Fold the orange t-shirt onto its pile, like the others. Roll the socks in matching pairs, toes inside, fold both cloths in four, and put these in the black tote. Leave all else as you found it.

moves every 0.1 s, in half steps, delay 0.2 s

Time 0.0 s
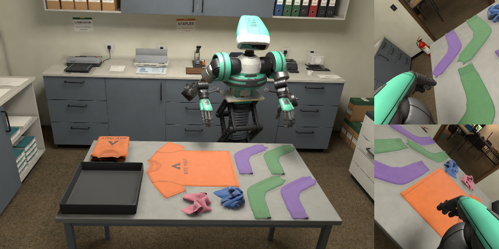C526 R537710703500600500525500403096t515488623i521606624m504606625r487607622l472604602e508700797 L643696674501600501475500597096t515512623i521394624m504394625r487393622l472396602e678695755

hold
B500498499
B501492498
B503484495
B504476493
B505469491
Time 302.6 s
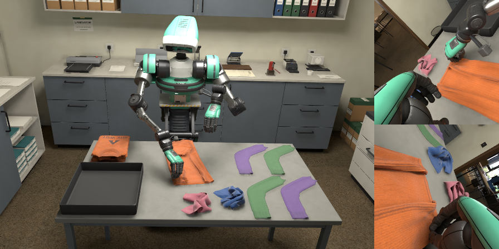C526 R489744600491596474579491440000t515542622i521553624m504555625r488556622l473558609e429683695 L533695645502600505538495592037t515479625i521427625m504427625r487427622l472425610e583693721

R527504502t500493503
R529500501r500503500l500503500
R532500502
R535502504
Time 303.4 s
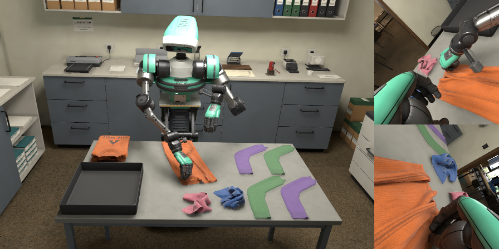C526 R503745601491596474579491440002t515538625i521556625m504555625r487557622l473559609e443681695 L533695645502600505538495592037t515479625i521427625m504427625r487427622l472425610e583693721

R535500504
R531502505
R525502503e528482499
R517500501
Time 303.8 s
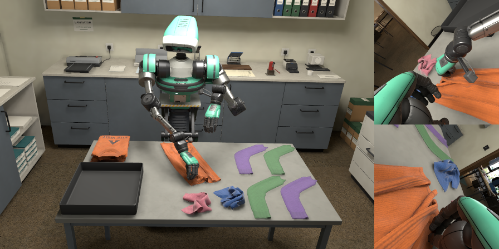C526 R511745601491596474579491440002t515538625i521555626m504555625r487557622l473559609e450679695 L533695645502600505538495592037t515479625i521427625m504427625r487427622l472425610e583693721

R512494500i501502500
R506490501
R502472503e471490487
R499454506e452486483
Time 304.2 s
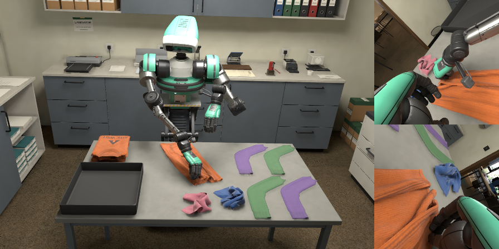C526 R513745601491596474579491440003t515538625i521556625m504555625r487557622l473559609e453677694 L533695645502600505538495592037t515479625i521427625m504427625r487427622l472425610e583693721

R498450508i499499500e454486486
R498458508
R499474506
R501488502
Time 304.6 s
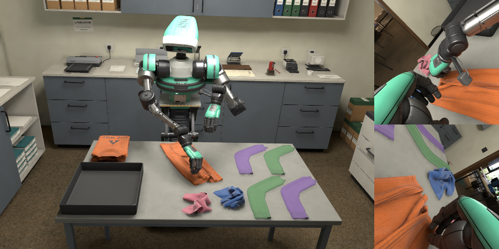C526 R513735603491596474579491440003t515538625i521556626m504555625r487557622l473559609e444674691 L533695645502600505538495592037t515479625i521427625m504427625r487427622l472425610e583693721

hold
hold
hold
R487488510503504498500t500497500i500502500m500503500r500502500l500502500 L501502497500498500500t500501500i500499500r500499500l500499500
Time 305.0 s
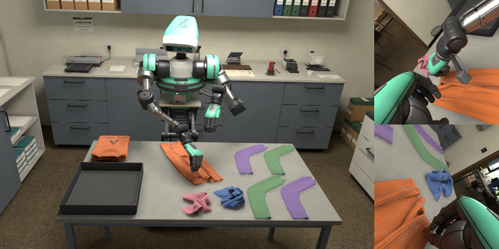C526 R513734603491596474579491440003t515538625i521556626m504555625r487557622l473559609e443674691 L533695645502600505538495592037t515479625i521427625m504427625r487427622l472425610e583693721

R471474522505510497500t500498500 L503504493500496500500t500503500i500497500m500498500r500498500l500497500
R456462532510514496500t500493500i500507500m500507500r500506500l500506500 L505508490500494500500
R446456538511518495500t500498500i500502500m500502500r500502500l500502500 L506510487500494500500m500498500r500498500
R443452542513520494500t500494500i500506500m500506500r500506500l500506500 L508510486500492500500t500502500i500498500m501497500r500497500l500498500
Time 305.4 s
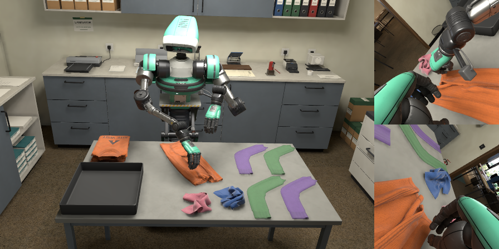C526 R509731606491597477576492436007t515536625i521558626m504558625r487558622l472560609e437674691 L534696644502600505536495593040t515481625i521426625m504426625r487425622l472423610e582693721

R442450543514518496500t500498500i500501500m500501500r500502500l500502500 L509510485500492500500t500502500
R442450543514518496500t500493500i500507500m500507500r500507500l500507500 L509510485500492500500t500503500i500497500m500497500r500497500l500497500
R443450544514520496500t500499500i500501500m500501500r500501500l500501500 L509512485500492500500i500498500
R443452544516520495500t500494500i500506500m500506500r500506500l500506500e438480514 L508510486500492500500t500504500i500497500m500497500r500497500l500497499
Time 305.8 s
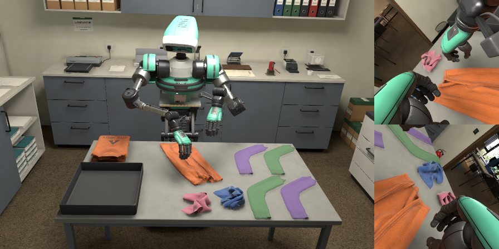C526 R496719617493599488565496424019t515530625i521563626m504564625r487564622l472566609e417673693 L536699640502600505530494595045t515483625i521423625m504423625r487422622l472420610e582693720

R442450543516518495500t500499500i500501500m500501500r500501500l500501500 L508510486500492500500t500502500m500498500
R442450543514518496500t500493500i500507500m500507500r500507500l500507500 L508510486500492500500t500504500i500496500m500497500r500497500l500497500
R445454541514518496500t501499500i500501500m500501500r500501500l500501500 L509512488500492500500t500502500i500498500
R457462533511516495500t501494500i500506500m500506500r500506500l500506500 L507510489t500503500i500497500m500497500r500497500l500498500
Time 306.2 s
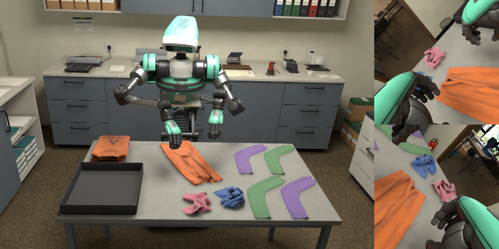C526 R484709627495600498554501416028t514526625i521568626m504569625r487569622l472571609e404669697 L538701637501600506524494597052t515487625i521420625m504420625r487419622l472417609e581694720

R470474523508510498500t500490500i500510500m500509500r500509500l500509500 L505506492498496501500
R484486512506504499500t500487500i500513500m500512500r500511500l500512500 Li500499500m500499500
Ri500509500r500509500
hold
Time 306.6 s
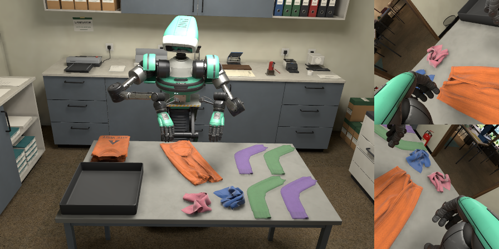C526 R477703632498600504547504412048t515515625i521579626m504579625r487579622l472582610e397667700 L539703635501600505521495598057t515489625i521417625m504417625r487416622l472415609e581694720

R500500500
L500500500
R500510500e504520500 L500510500e494514499
R500526500e509550499 L500526500502500499500e493530497
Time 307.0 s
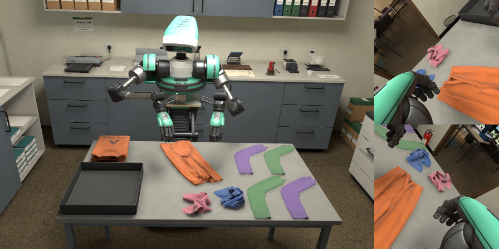C526 R477703632498600505547505412057t515511625i521583626m504583625r487584622l472585609e397667700 L539703635501600505521495598057t515489625i521417625m504417625r487416622l472415609e581694720

R500544500501500502500e509572499 L500542500e497544495
R499554498e509580499 L501552497e501552497
R499554498e509578499 L499554498e502554499
R500544500e505568497 L500544500e502550496
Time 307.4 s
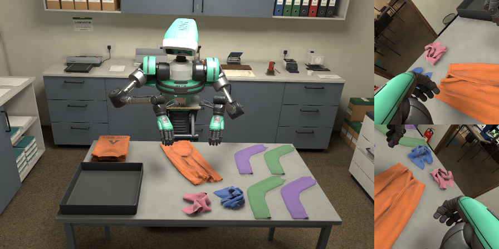C526 R477710633497600505547506412057t515511625i521583626m504583625r487584622l472585609e399676700 L539710635501600506521494598057t515489625i521417625m504417625r487416622l472415609e580699720

R501538502500500500500e506562494 L501538502e503548493
R501540502e506564494 L501540502e503548493
R500540500e507564496 L500540500e503548493
R500538500e507564496 L500538500e502546492
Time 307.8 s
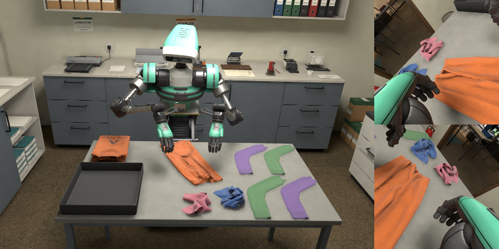C526 R477721632497600505547506412057t515511625i521583626m504583625r487584622l472585609e400695699 L539722635501600506521494598057t515489625i521417625m504417625r487416622l472415609e581713719

R501532502e507562493 L500530500e503546489
R501518502e509556492 L501516502e502540485
R498502501e509534495 L499502503
R500494500497500499500 L498496501
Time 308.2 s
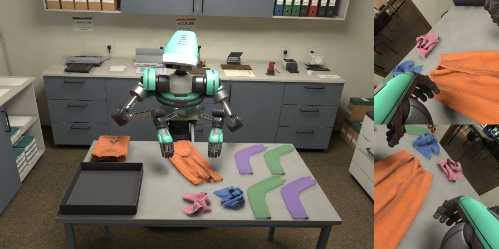C526 R477728632497600505547506412057t515511625i521583626m504583625r487584622l472585609e401705699 L539728635501600506521494598057t515489625i521417625m504417625r487416622l472415609e581721718

hold
R499504503
L500504500500500500500
R506502494t500501500i500499500m500499500r500499500 L501502494t500499500i500501500r500501500
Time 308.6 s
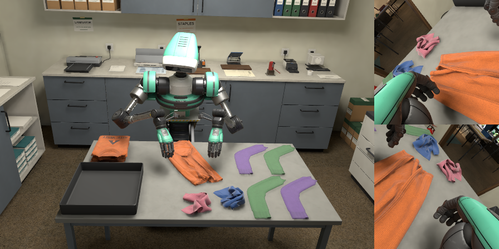C526 R477727633498600504547504412057t515511625i521583626m504583625r487584622l472585609e402710698 L539727635501600506521494598057t515489625i521417625m504417625r487416622l472415609e581723716

R526502477502498499500 L506502482499496503500m500501500
R548502459502496496500i500501500m501500500r500498500l500498500 L508502467498490504500m500501500r500502500l500502500
R567504440503494493500t500506500i500498500m500499500 L511502453497486507500t501494500i500503500m500502500
R578504431502492492500t500503500i500497500m500497500r500497500l500498500 L512502443498484508500t500497500m500503500r500503500l500503500
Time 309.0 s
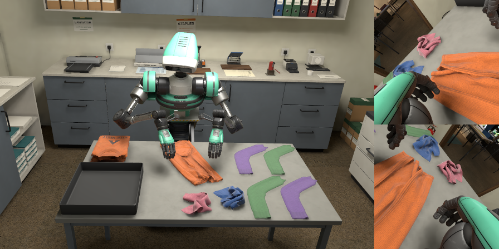C526 R480728629498600505548505412056t515511625i521582626m504582625r487583622l472585609e405709697 L539728633500600505519495598056t515489625i521418625m504418625r487417622l472415609e581723716

R579506430501492490500t500505500m500498500l500498500 L512504443498482508500t500495500i500503500m500502500
R572506434499492491500t500500499i500499500r500499500l501500500 L513506448497482507500t500501500i500501500r500501500
R567508440499492491500t500501500i500499500m500499500r500498500l500498500 L511508453495482508500t500498500i500501500m500501500r500502500l500502500
R561510446499492491500t500507499i500495499m500497500r500497499l500497500 L509508457495482508500t500492499i500505500m500503500r500503500l500503500
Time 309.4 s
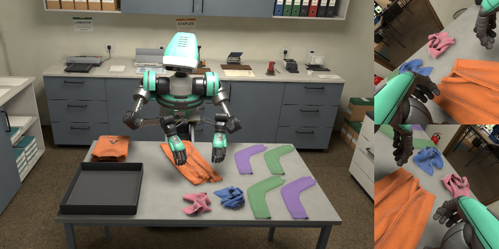C526 R496729615504600507553504415049t515516625i521580626m504580625r487580622l472582609e421707688 L542729621494600504507497600049t515484625i521421625m504420625r487420622l472418609e577721711

R555512452501492490500t500502500i500496500l500498500 L508510463498482508500t500498500i500503500m500503500
R548510456501492490500t500505500i500497500r500497500l500497500 L508510467498482508500t500495500i500503500r500504500l500503500
R541512463499492491500t500498500i501500500r500500501l500501500 L507510472495482508500t500501500r500501500l500501500
R532514471499492491500t500499500i500499500r500497500l500496500 L507512477495480508500r500503500l500503500
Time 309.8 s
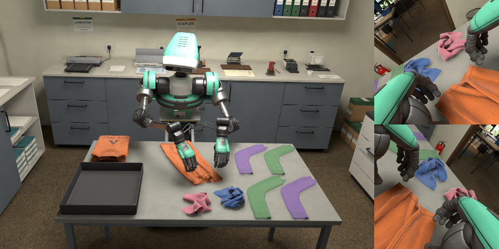C526 R509731604510599509558502419042t515520624i521576625m504577625r487577621l472580609e437701684 L543730612488599501494498600042t515480624i521424625m504423625r487422622l472421609e574720708

R522514479501492490500t500506499i500496499m500498499 L504514483498480508500t500495499i500504500m500502500
R516516483502492492500t500502500i500497500m500497500r500497500l500498500 L503516489498484508500t500499500i500503500m500503500r500503500
R509520492500494493500t500503500i500498500m500499500l500499500e516484500 L502520496499488506500t500497500m500501500
R503524498t500498501i500501501l500501500e500496500 L502526499498492504500t500502500m500501500
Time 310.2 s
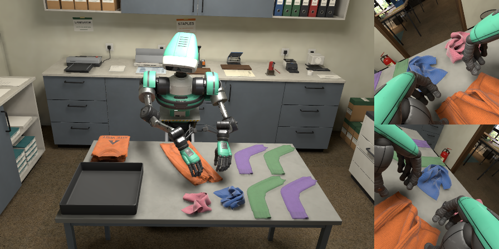C526 R515734598516598511563499423038t515522624i521573625m504576625r487574621l472576609e448694682 L544733607482598497480500598037t515478624i521427625m504424625r487426622l472424609e571720707

R497534499t500501500i500499500m499500500l500499500e498504501 L500536500498496501500i500499500m500502500
R498538501t500508498i500495499m500497499e504506502 L498544501t500501500
R500534500t500499500i500499500m500497500e506504501 L500538500
R500526500e506502501 L500530500
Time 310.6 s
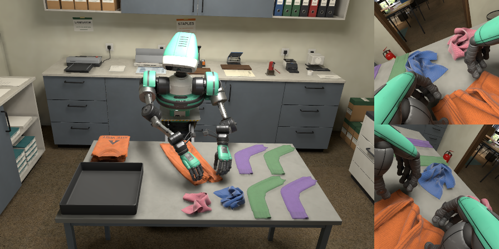C526 R516741597518598512565497424034t515524624i521571625m504575625r487574622l472576609e451692683 L544741606480598495475500597037t515479624i521427625m504427625r487427622l472424609e570724710

R500520500e504502500 L500522500i500501500
R500516500e504500500 L498514501
R498514501e503500501 L499512503
R498510501e503498501 L500510500
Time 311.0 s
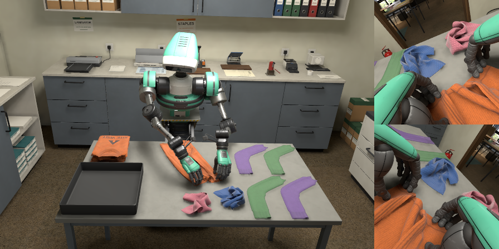C526 R516745597518598512565497424036t515521624i521572626m504572625r487573622l472575609e452693683 L544746606480598495475500597036t515479624i521427625m504427625r487427622l472424609e570725711

R498510501e503498501
Rm500501501e502500499
hold
R498510501
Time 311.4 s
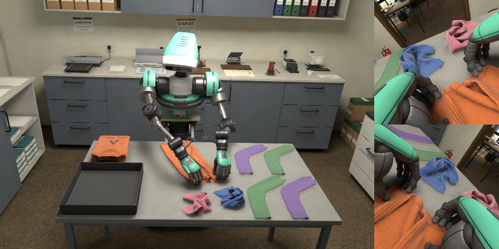C526 R516746597518598511565496424036t515521624i521572626m504572625r488573622l472575609e452692683 L544747606480598494475501597036t515479624i521428625m504427625r487427622l472424609e570725711

hold
Lt500501501
Rt500503500i500497500m500498501r500497500l500497500 Lt500498500i500503500m500503500r500503500l500504500
Rt500507499i500496499m500499500r500494500l500493500 Lt500493499i500504499m500502500r500506500l500507500
Rt501516496i500491498m500497499r500494500 Lt501483496i500509498m500505499r500506500
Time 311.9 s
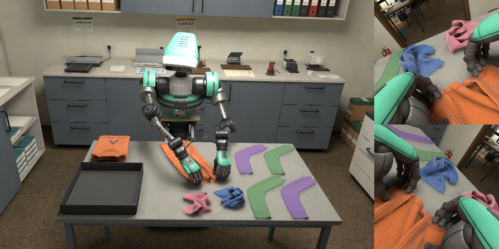C526 R516746597518598511565496424036t515521624i521572626m504572625r488573622l472575609e452692683 L544747606480598494475501597036t515479624i521428625m504428625r487427622l472424609e570725711

Rt502521494i500489497m500495499r500495500l500495500 Lt502477493i500512497m500506498l500504500
Rt502521493i499489497m500494499 Lt502477492i499512497m500507498r500503500l500503500
Rt502517494i499490497m500494499r500497500l500497500 Li499509498m500506499r500504500l500504500
Rt501512495i500492498m500494499r500497500l500497500 Lt501490496i500508498m500505499r500504500l501504500
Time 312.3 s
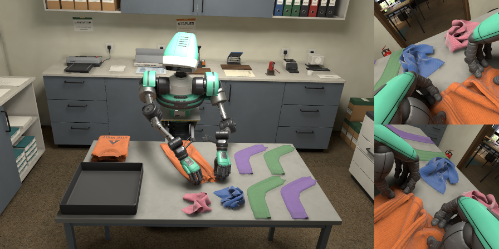C526 R516746597518598511565496424011t517539620i521561623m504568623r488566621l472568610e452692683 L544747606480598494475501597008t517460620i521439623m504434623r488433622l472432609e570725711

Rt501510496i500492498m500495499r500496500l501496500 Lt501491497m500504500r500504500l501504500
Rt501511496i500490498m500495500r500496500l501496500 Lt501490496i500511497m500504500r500504500l500504500
Rt501512495i499490497m500496500r500497501 Lt501489496m500504500
Rt501513495i499488497m500495500r500497501l500497500 Lt501488495i499513496m500504499r500503500l500503500
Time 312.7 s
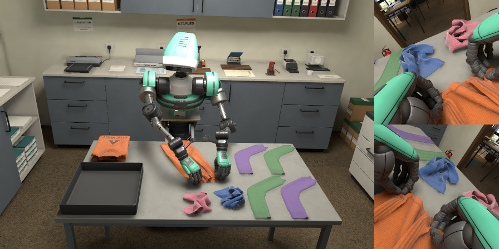C526 R516746597518598511565496424000t517545618i521559623m504562622r488563621l472565610e452692683 L544747606480598494475500597000t517453618i521440623m504439622r488438622l473436609e570725711

Rt501514494i499487496r500497501l500497500 Lt501488495i499514495m500504499r500503500l500503500
Rt501515493i500486495m500495499r499497500l500497500 Lt502489495i499515495m500504499r500503500l500503500
Rt501516493i500485495m500494499r499497500l500497500 Lt502490495m500504499r500503500l500503500
Rl500497500 Lt502489495i499513496l500503500
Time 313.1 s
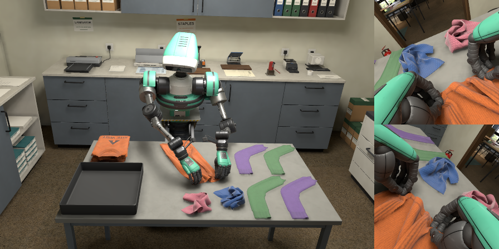C526 R516746597518598511565496424000t517546620i520558624m504559623r488558621l473561610e452692683 L544748606480598495475500597000t516450617i521443624m504443622r488442621l472440609e570725711

Rt501517492i499485494r500498501 Lt502488495i499513495m500503500r500502500
Rt501518491i499484493m500494498r500498501l500497500 Lm500503500l500502500
Lt503487493i498514494m500504499r500502500l500502500
R498508501i498484494r500499500 L500500500t503486493m501505499r500502500l500502500
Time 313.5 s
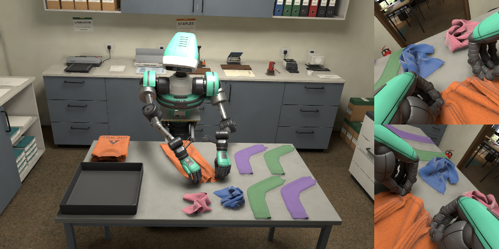C526 R516746597518598511565496424000t517546620i522558625m504557624r487554622l472556610e452692683 L544748606480598495475500597000t515449619i522445624m504446623r488446621l472444609e570725711

Li499515494
Rt501519491m500494498 Ll500501500
R497508502i500483493 Lr500501500l500501500
Rm501494498r500499500l500499500 Lt503485492m500505498
Rt502520490i499482493m501493498 Lr500501500
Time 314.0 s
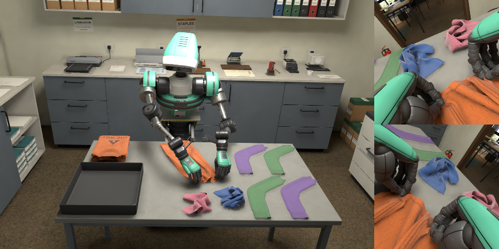C526 R517746597518598511565496424000t516546621i520558625m504556624r487553621l472555610e452692683 L544747607480598495475500597000t515449619i523446625m505447624r488448621l472446609e570725711

Ri498482493 Ll500501500
Lr500501500
Rr500499501l500499500
R494504499503504501500e491496496 L500496500500502500500
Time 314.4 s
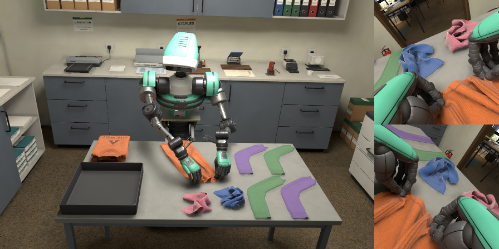C526 R516746597518598511565496424000t517546621i521558626m504555624r488552621l472554610e452692683 L544747607480598495475500597000t515449619i523446625m504447624r488449621l472447609e570725711

R492498498503510501500r500499500e481496493 L500490500500508500500
R488494496504516502500i498482492m500493497 L500484500500512500500
R485488495504518502500 L500482500500514500500
R482486494504516502500t501521490 L498488501500514500500
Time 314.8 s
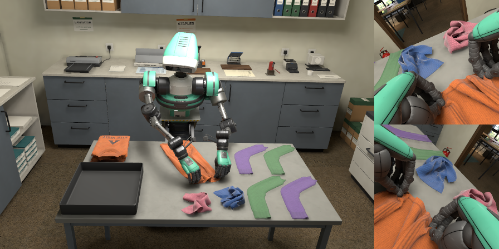C526 R515745596518598511560498420000t517546621i521557626m504555624r488550621l472553610e449691682 L544746607480598496480500598000t515449619i523446625m504447624r488449621l472448609e571725711

R478488495503514501500 L496490500500512500500
R475494497501512502500i499481492l500499500 L489494497500510500500
R470496497500510500500t502521489 L481496493500508500500
R466496495500508500500i500480492m501493497r500499500 L475496490500508500500
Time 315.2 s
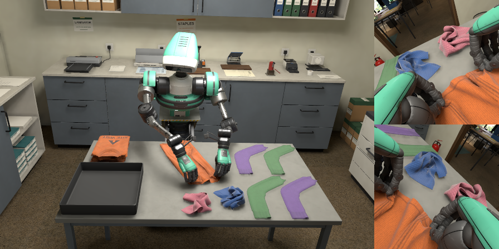C526 R511743595518598511551500414000t517546621i520558626m503555624r488551621l472553610e445691681 L544744607480598497488500599000t515449619i523446625m504447624r488449621l472448609e572724710

R463496497500506500500 L469496488500508500500
R461498498500506500500 L467498488500506500500
R458498497500508500500 L462498488498506501500
R458498497500508500500 L463498485498508501500
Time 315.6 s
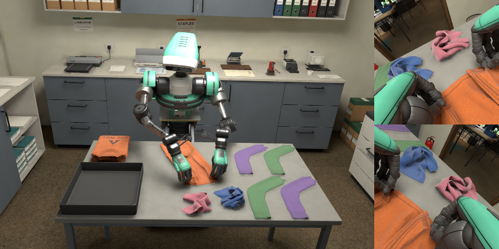C526 R504743594518598510546500411000t516546621i519558626m504555625r488550621l472552610e438692681 L538743604479598499494500600000t515449619i523446625m504447624r488449621l472448609e569722708

R458498497500506500500e463498501 L461498486500508500500
R461500498500506500500e466496502 L465500489500508500500
R461498498500508500500 L465498489500508500500
R462500500502508499500 L468498489500508500500
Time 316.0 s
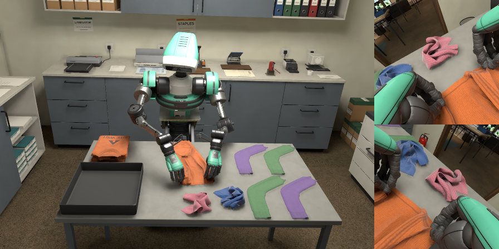C526 R495743594519598509541500409000t516546621i519558626m504555625r488550621l472552610e429693682 L530743602479598500499500600000t515449619i523446625m504447624r488449621l472448609e565720704

R464500499500508500500 L466498490498508501500e493486485
R464500499500508500500 L466502490500508500500e502482485
R463500501500510500500 L469500491499508498500e497482483
R463500501500508500500 L466500490500508500500e493482485
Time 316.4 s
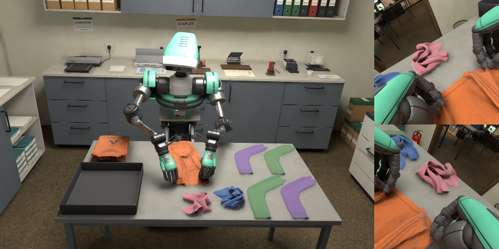C526 R487743593519598508536500407000t516546621i519558626m504554625r488550621l472552610e423693683 L523743599479598501506500600000t515449619i523446625m504447624r488449621l472448609e562718701

R463498501500508500500 L464498491498508501500e493480485
R463500501501508502500 L466500490498508501500e489482486
R464500503501508502500 L467500492500508500500
R472502503500506500500 L472502493500506500500
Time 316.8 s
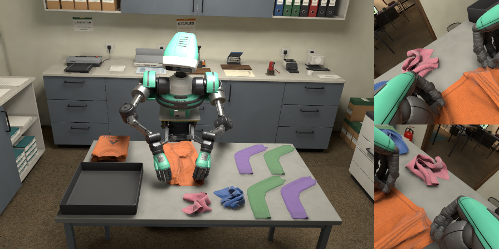C526 R479743594520598506529500404000t516546621i519558626m504554625r488550621l472552610e416694684 L515743597479598502512501599000t515449619i523446625m504447624r488449621l472448609e561713698

R479502501500506500500 L481502495500504500500
R491500501 L489500497
L497498499
hold
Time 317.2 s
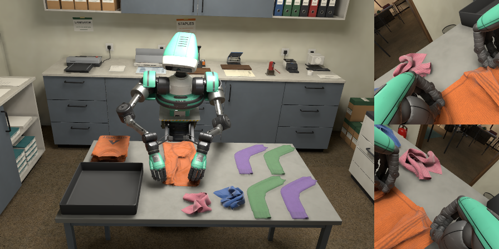C526 R474743594520598506525501403000t516546621i519558626m504554625r488550621l472552610e412694686 L510743596479598503516500599000t515449619i523446625m504447624r488449621l472448609e557711695

hold
L500500500500502500500
Rt501515493i501484494m500495498r500502500l500501500 Lt502491497i497511496m500503499r500499500l500499500
Rt500501500i502493498m500501500r500506500l500505500 L500498500t500505503i498503499m500498501r500494500l500494500
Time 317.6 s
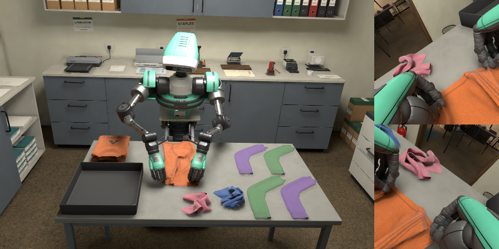C526 R474743594520598506525501403000t516546621i519558626m504554625r488550621l472552610e412694686 L510743596479598503516500599000t515449619i523446625m504447624r488449621l472448609e557711695

R501500502t499490502i502500499m500504500r500508500l500506500 Lt500515505i499497501m500495502r500492500
Rt498488503i501501499m500505501r500508500 L501498502t500517504i500497500m500494501l500494500
Rt498488502i501501499l500505500 Lt500513503i499497500m500496501l501496500
R500500500t499495501 Lt500505501
